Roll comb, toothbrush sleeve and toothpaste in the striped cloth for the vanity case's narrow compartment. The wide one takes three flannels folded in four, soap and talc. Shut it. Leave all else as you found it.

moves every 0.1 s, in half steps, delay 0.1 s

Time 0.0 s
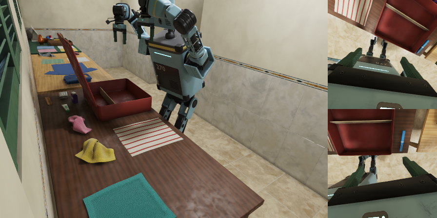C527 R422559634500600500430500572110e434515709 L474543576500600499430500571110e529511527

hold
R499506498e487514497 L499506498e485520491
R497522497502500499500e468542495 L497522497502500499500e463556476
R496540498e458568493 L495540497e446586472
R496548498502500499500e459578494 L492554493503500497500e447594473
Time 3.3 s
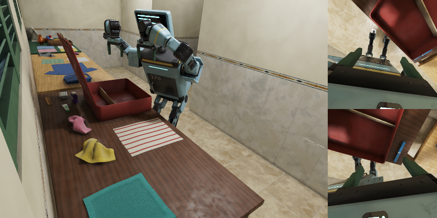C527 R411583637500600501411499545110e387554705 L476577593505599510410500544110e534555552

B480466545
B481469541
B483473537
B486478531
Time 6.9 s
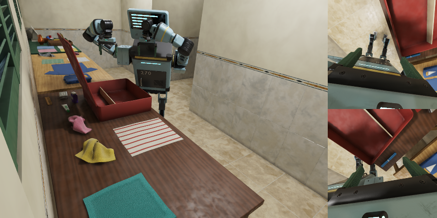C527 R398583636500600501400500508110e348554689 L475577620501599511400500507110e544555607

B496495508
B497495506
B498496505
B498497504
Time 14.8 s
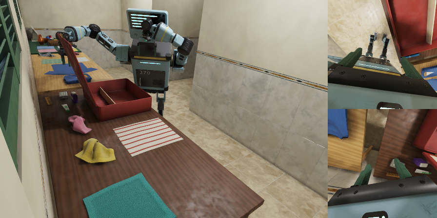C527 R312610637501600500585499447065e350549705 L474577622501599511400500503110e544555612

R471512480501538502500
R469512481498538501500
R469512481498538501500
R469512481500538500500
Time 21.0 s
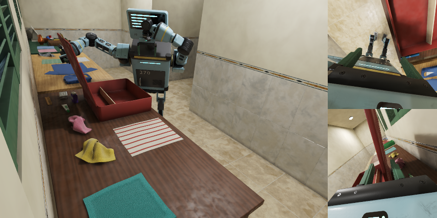C527 R341588596554500416419526448045e341568710 L474577622501599512400500503110e544555612

hold
hold
R507498505497500505477
R514496511493500511500
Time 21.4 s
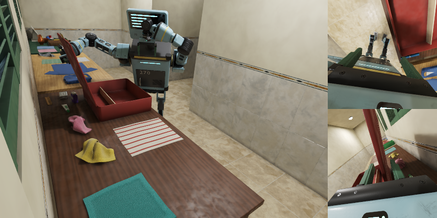C527 R341588595553500415418526448042e341568709 L474577622501599512400500503110e544555612

R522494518490500513500
R529492520489500514500
R529494520488500517500e508502529
R529496520488500517500e508504529
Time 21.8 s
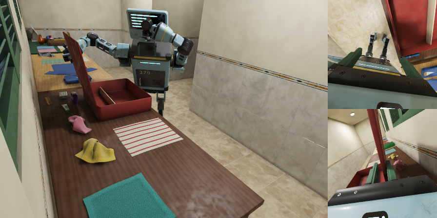C527 R347587599553499415416513447022e343567714 L474577622501599512400500503110e544555612

R532498520490500516500e510502528
R532500520491500518500
R532500520490498519500
R530500522488498517500
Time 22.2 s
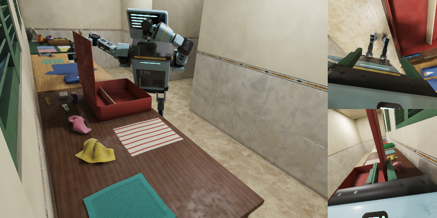C527 R353586603553500415415497447022e345567720 L474577622501599512400500503110e544555612

R530500522488500517500
R532502520488500517500
R532506520490500516500
R529508520490500516500
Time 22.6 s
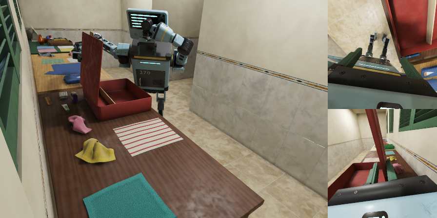C527 R360587607554500416417482447022e347568726 L474577622501599512400500503110e544555612

R529508520488500517500
R529510520488500517500
R529512520488498517500
R529514520490498516500
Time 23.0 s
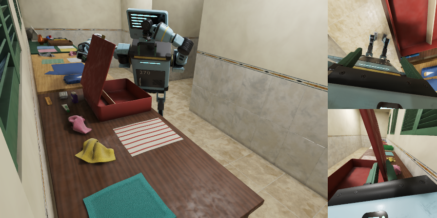C527 R367589612553499415420467450022e350571731 L474577622501599512400500503110e544555612

R528514519490500516500
R528514519490500519500
R527516517490500519500
R527516517488500517500
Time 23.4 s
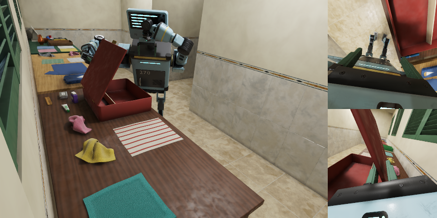C527 R373592616554500416426452453022e352574736 L474577622501599512400500503110e544555612

R527518517490500516500
R525520518490500516500
R524520517490500516500
R520518515490500513500
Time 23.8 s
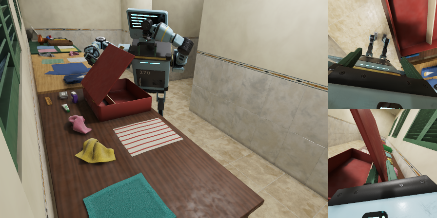C527 R379596619553500415432440458022e354578740 L474577622501599512400500503110e544555612

R516514510493498511500
R511510507496498508500
R505506503498500504500
hold
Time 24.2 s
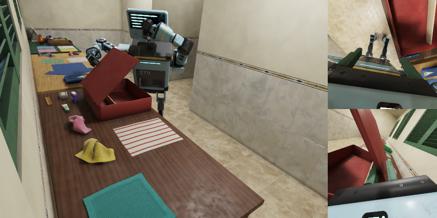C527 R382599621554500416437433460022e355581742 L474577622501599512400500503110e544555612

hold
L495496484497494505460e511490507
L489492468494488512460e520482512
L487488452492484519460e525488508
